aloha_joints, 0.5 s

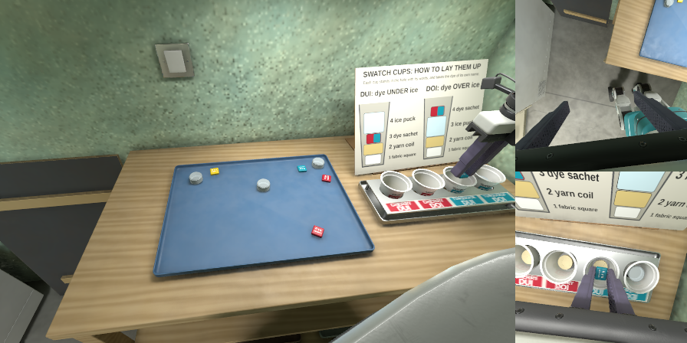R joints 72 103 -77 76 95 -82 -5, 281 -708 88, 7 -3 -100, -37 -93 1, 23. L joints -8 140 42 92 -36 107 -146, 342 278 426, 0 0 -100, 0 -100 0, 128. Torso joints 376. Base. Head -28 43. Camera 143 -39 491, 65 -34 -68, -47 -88 0
[-0.148, 2.450, 0.736, 1.607, -0.632, 1.860, -2.541, 1.00, 1.248, 1.802, -1.336, 1.335, 1.662, -1.429, -0.086, 0.18, 0.376, 0.000, 0.000, 0.000, -0.489, 0.751]

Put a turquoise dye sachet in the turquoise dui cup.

[-0.147, 2.450, 0.736, 1.608, -0.632, 1.860, -2.541, 1.00, 1.244, 1.801, -1.346, 1.334, 1.666, -1.416, -0.087, 0.30, 0.376, 0.000, 0.000, 0.000, -0.488, 0.751]
